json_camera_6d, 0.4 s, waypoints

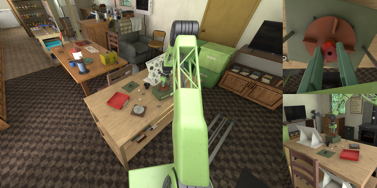R 239 -86 1221, 0 73 68, 56 -57 60, 24. Base. Head -8 43. Camera 892, 0 -73 -68
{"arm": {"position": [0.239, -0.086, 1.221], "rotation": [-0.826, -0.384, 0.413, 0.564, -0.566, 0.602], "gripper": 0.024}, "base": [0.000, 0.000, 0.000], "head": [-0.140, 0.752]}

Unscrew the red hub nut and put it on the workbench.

{"arm": {"position": [0.239, -0.085, 1.220], "rotation": [-0.999, 0.036, -0.037, -0.052, -0.684, 0.727], "gripper": 0.015}, "base": [0.000, 0.000, 0.000], "head": [-0.142, 0.751]}
